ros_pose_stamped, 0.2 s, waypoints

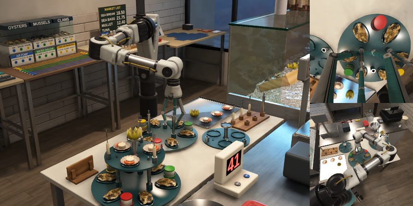R 326 -560 89, 0 0 -100, -92 38 0, 15, tips 0 -13 199, 12 8 199, -12 7 199. Base. Camera 763 -2118 820, -30 88 -36, 95 31 -2
pose: {position: {x: 0.3264, y: -0.5600, z: 0.0887}, orientation: {x: 0.556, y: -0.831, z: 0.000, w: 0.002}}
gripper: {position: 0.0148}
thumb: {thumb_x: 0.0000, thumb_y: -0.0131, thumb_z: 0.1988}
index: {index_x: 0.0120, index_y: 0.0075, index_z: 0.1991}
middle: {middle_x: -0.0121, middle_y: 0.0072, middle_z: 0.1993}
base: {forward: 0.0000, left: 0.0000, turn_left: 0.000}

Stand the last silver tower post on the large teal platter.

pose: {position: {x: 0.3289, y: -0.5574, z: 0.1498}, orientation: {x: 0.561, y: -0.828, z: -0.001, w: 0.000}}
gripper: {position: 0.0296}
thumb: {thumb_x: 0.0000, thumb_y: -0.0215, thumb_z: 0.1989}
index: {index_x: 0.0186, index_y: 0.0106, index_z: 0.1991}
middle: {middle_x: -0.0188, middle_y: 0.0110, middle_z: 0.1993}
base: {forward: 0.0001, left: -0.0003, turn_left: 0.000}
